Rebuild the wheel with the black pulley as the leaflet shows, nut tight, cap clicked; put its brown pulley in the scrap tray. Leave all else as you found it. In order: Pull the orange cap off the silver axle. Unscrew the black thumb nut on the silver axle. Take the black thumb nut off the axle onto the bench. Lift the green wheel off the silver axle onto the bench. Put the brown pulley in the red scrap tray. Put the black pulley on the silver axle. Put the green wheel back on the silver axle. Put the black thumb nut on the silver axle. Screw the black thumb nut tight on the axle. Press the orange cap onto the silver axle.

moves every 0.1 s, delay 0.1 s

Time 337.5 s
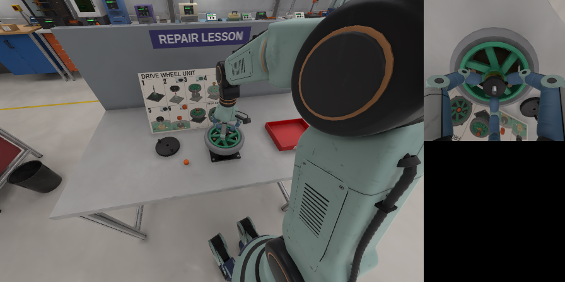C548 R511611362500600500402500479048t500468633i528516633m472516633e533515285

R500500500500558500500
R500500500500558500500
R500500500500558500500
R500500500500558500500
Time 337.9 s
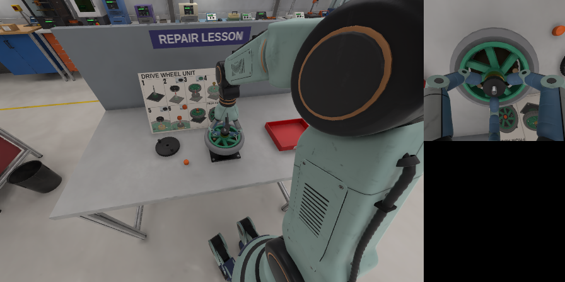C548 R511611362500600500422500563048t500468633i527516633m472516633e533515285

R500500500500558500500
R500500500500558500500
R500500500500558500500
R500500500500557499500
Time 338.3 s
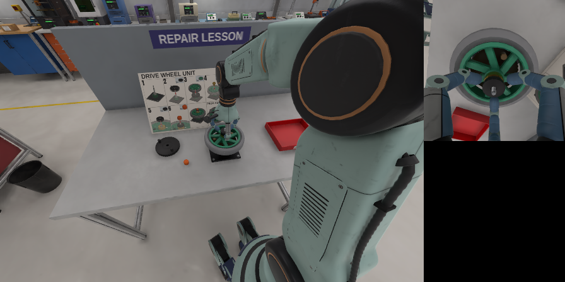C548 R511611362500600500500500600048t500468633i527516633m472516633e533515285

R500500500500558499500
R500500500501558500500
R501500500501558500500
R500500500500559500500
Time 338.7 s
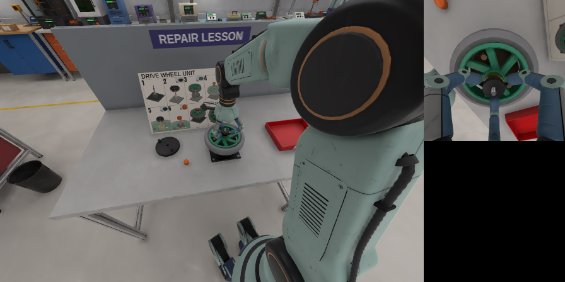C548 R511611362500600500577500564048t500468633i527516633m472516633e533515285

R500500500500558500500
R500500500500557500500
R500500500500558500500
R500500500500558499500
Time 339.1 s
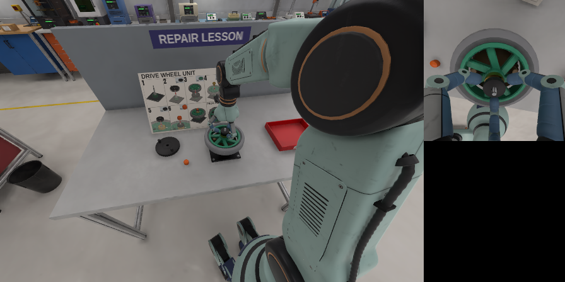C548 R511611362500600499598500480048t500468633i527516633m472516633e533515285

R500500500500558499500
R500500500501554499500
R500500500501533500500
R500500499500512500500
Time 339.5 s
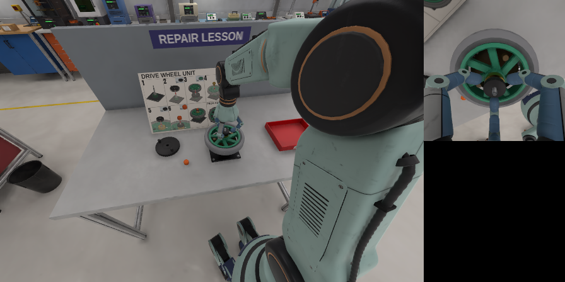C548 R511611362500600500554500416048t500468633i527516633m472516633e533515285

hold
hold
Rt500505500i495497500m505497500
Rt500511500i490494500m510494500
Ri490494500m511494500
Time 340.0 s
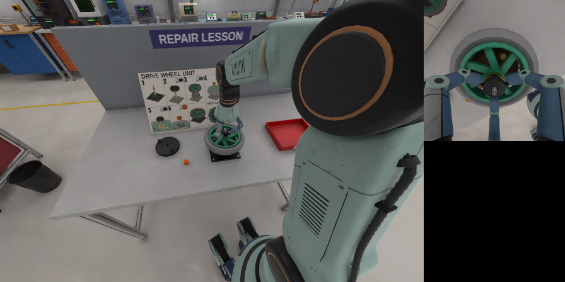C548 R511611362500600500550500413046t500469633i526515633m473516633e533515285

Ri495497500m505497500
Rt500503498i496498497m504498497
R500501500t500509494i487493491m512493491
Rt500515489i480488484m520489484
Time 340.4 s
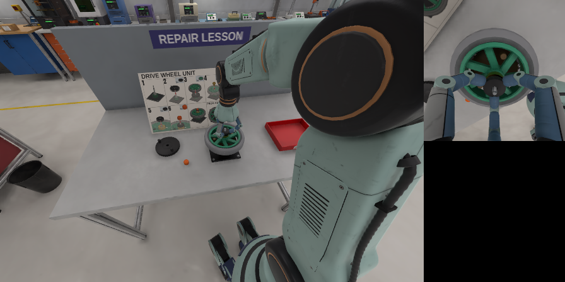C548 R511611362500600500550500413032t500476633i520512633m479512633e533515285

Rt500516489i479487483m521488483
R500499500500496500500t500515491i479488484m520488485
R500499500500476500500
R500499500500454501500
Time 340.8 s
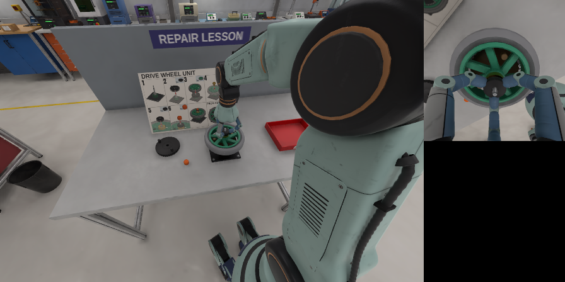C548 R511611362500600500556500417029t500477632i519512632m480510631e533515285

R500499500500443501500i480487485m521490486
R500499500500441500500
R500499500500441500500
R500499500499441500500
